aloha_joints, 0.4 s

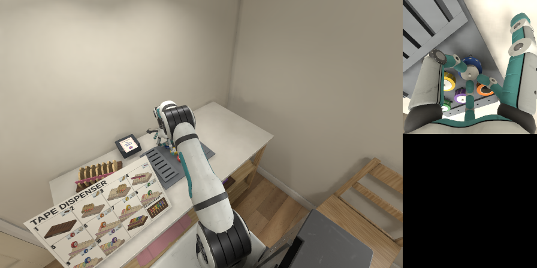R joints 18 59 64 0 56 69, 711 -214 819, 0 0 -100, 4 -100 0, 30, tips 0 -23 132, 100 -32 139, 13 19 132, -14 19 132, -100 -32 139. Torso joints 647. Base. Camera 5 129 1599, 54 -50 -68, -67 -74 0
[0.317, 1.032, 1.120, -0.002, 0.983, 1.213, 0.19, 0.000, -0.023, 0.132, 0.100, -0.032, 0.139, 0.013, 0.019, 0.132, -0.014, 0.019, 0.132, -0.100, -0.032, 0.139, 0.647, 0.000, 0.000, 0.000]

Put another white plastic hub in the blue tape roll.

[0.318, 1.041, 1.117, -0.001, 0.976, 1.212, 0.17, 0.000, -0.022, 0.131, 0.100, -0.032, 0.139, 0.013, 0.017, 0.131, -0.013, 0.017, 0.131, -0.100, -0.032, 0.139, 0.647, 0.000, 0.000, 0.000]
